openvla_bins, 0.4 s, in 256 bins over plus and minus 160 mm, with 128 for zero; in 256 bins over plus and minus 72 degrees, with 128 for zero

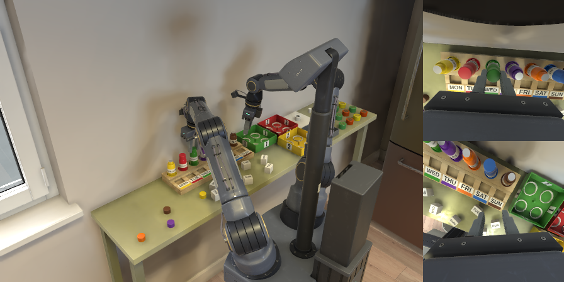R 158 -54 1767, -13 81 57, 34 -50 79, 37. L -79 31 1731, -8 78 62, 77 -35 53, 27. Camera 1053, -2 -85 -53

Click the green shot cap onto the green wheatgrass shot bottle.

128 128 128 128 128 128 86 128 132 130 128 128 128 1
